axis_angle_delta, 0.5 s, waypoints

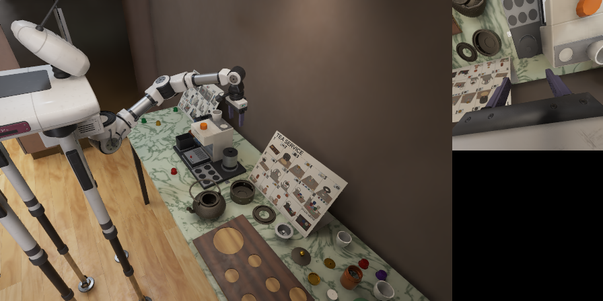R 802 -188 323, 7 0 -100, 1 100 0, 72. Base. Camera 168 -1027 964, 45 64 -62, 84 -54 4

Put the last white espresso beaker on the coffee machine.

position: 0.0 0.0 0.0
base: 2.8 -7.6 0.1
